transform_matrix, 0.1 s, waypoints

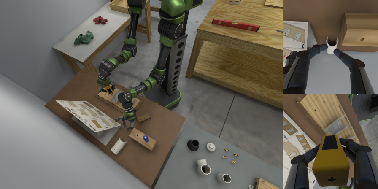R 595 173 1052, -1 2 -100, -100 5 1, 35, tips 0 -26 144, 12 27 146, -12 27 146. L 614 479 965, 53 23 -82, -39 92 0, 52, tips 0 16 146, 12 -16 147, -12 -89 139. Base. Camera 565 839 1907, -16 -49 -86, -87 49 -11
right matrix: -0.052 -0.999 -0.012 0.595 -0.998 0.052 0.023 0.173 -0.022 0.014 -1.000 1.052; gripper: 0.035; thumb: 0.000 -0.026 0.144; index: 0.012 0.027 0.146; middle: -0.012 0.027 0.146
left matrix: -0.754 -0.393 0.527 0.614 -0.322 0.919 0.225 0.479 -0.573 0.000 -0.820 0.965; gripper: 0.052; thumb: 0.000 0.016 0.146; index: 0.012 -0.016 0.147; middle: -0.012 -0.089 0.139
base: 0.000 0.000 0.000

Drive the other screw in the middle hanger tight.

right matrix: -0.045 -0.999 -0.009 0.595 -0.999 0.045 0.010 0.174 -0.010 0.009 -1.000 1.036; gripper: 0.021; thumb: 0.000 0.006 0.131; index: 0.012 -0.002 0.135; middle: -0.012 -0.001 0.136
left matrix: -0.755 -0.391 0.526 0.615 -0.320 0.920 0.225 0.479 -0.572 0.001 -0.820 0.964; thumb: 0.000 0.015 0.145
